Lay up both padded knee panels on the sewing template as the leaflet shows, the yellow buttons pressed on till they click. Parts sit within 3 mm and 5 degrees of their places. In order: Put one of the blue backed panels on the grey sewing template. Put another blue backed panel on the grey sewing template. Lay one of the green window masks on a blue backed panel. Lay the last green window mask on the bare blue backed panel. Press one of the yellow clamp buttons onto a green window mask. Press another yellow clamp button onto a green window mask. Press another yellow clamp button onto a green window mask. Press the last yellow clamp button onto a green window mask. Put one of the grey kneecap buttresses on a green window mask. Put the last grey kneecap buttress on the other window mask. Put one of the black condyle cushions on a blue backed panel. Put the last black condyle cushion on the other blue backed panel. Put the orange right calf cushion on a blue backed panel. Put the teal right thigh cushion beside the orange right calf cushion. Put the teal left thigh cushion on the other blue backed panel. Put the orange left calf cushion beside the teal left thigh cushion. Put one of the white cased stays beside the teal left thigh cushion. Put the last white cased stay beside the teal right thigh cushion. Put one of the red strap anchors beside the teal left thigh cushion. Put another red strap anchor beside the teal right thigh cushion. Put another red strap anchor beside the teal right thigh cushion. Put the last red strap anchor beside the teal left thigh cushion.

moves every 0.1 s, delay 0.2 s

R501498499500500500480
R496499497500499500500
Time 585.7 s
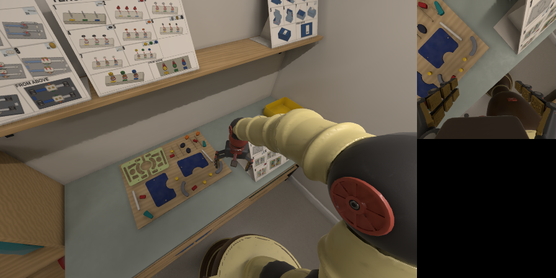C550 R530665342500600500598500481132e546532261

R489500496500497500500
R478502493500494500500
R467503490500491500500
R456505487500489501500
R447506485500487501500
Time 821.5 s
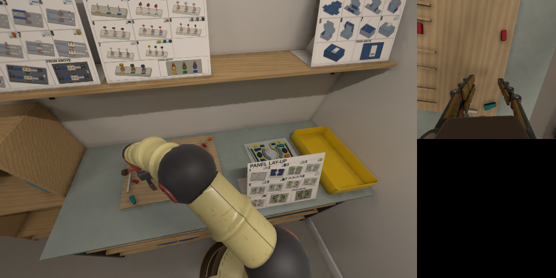C550 R424692334500600500538500408063e492564281

R457523480500491501500
R472528486500493501500
R484527491500496501500
R494522496
R499515498
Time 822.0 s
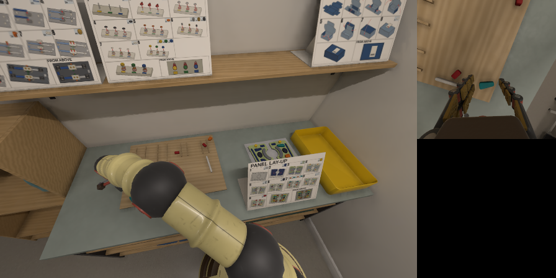C550 R401700324501600500554499416064e478576278

R501507499
hold
hold
hold
hold
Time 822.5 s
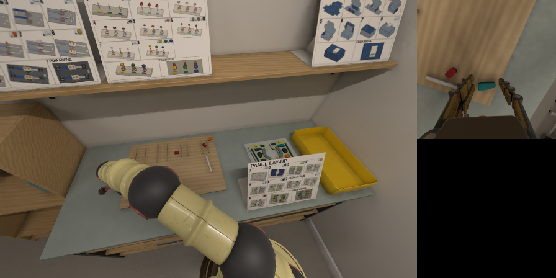C550 R398708323500600500555500417064e475580279

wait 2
R497501496
R494504494500500501500
R494505494
R496505496
R499507497
R501508498
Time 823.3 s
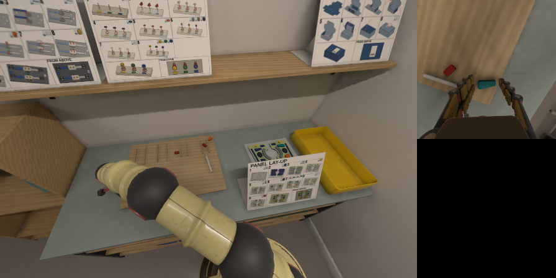C550 R396710321500600500555500417064e473582279

R501507498
R501504499
R501502499
hold
hold
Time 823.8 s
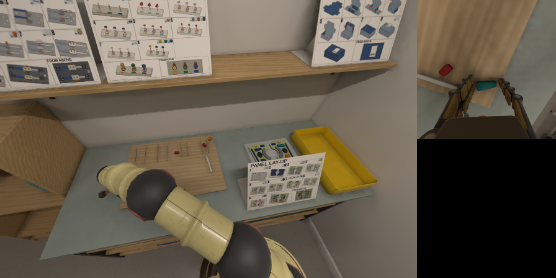C550 R396714321500600500555500417064e472584279

hold
R501498499500501500500
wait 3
R501498498500500500483
hold
hold
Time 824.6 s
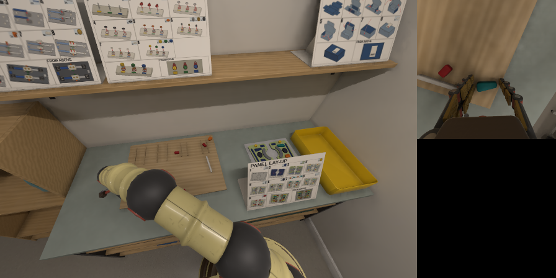C550 R396714321500600500555500416064e472585279

hold
hold
hold
hold
hold
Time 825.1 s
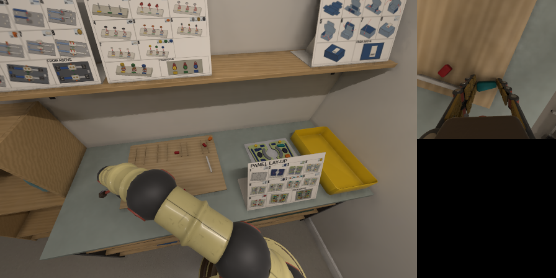C550 R396714321500600500555500416052e472585279

R501497499500500500493
R501494499500500500504
R502489500
R503484500
R509482503
R519481507500501500500
